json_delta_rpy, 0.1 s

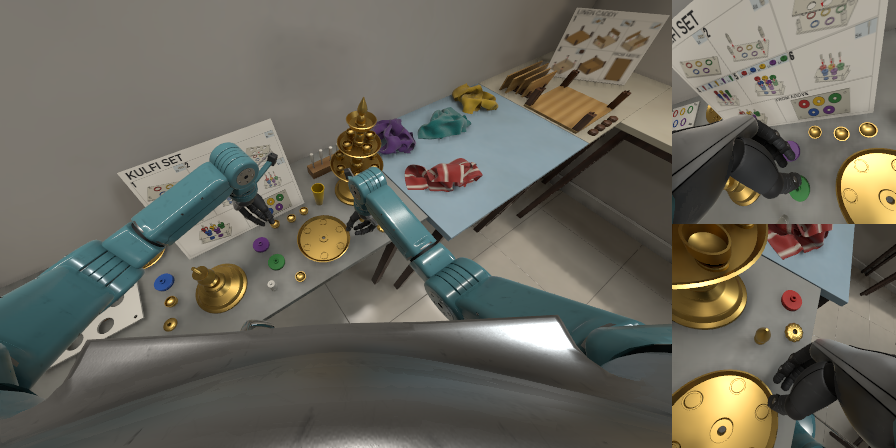R 447 -76 68, -6 53 -85, 9 -84 -53, 16, tips 15 32 124, 24 62 125, 6 62 125. L 443 178 147, -18 -41 -89, -36 -82 45, 17, tips 15 -29 124, 24 -61 125, 6 -61 125. Base. Head -3 59. Camera 96 -3 681, 52 -3 -85, -5 -100 0

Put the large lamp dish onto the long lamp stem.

{"right": {"position": {"x": 0.9, "y": 1.5, "z": -2.7}, "rotation": {"roll": 0.8, "pitch": -0.2, "yaw": -1.7}, "grip": 0.17}, "left": {"position": {"x": 2.7, "y": -13.1, "z": -18.6}, "rotation": {"roll": -2.0, "pitch": 0.4, "yaw": 5.0}, "grip": 0.12, "thumb": {"thumb_x": -1.1, "thumb_y": 8.4, "thumb_z": 3.2}, "index": {"index_x": 1.2, "index_y": -5.6, "index_z": 1.2}, "middle": {"middle_x": 0.0, "middle_y": -6.3, "middle_z": 2.3}}}
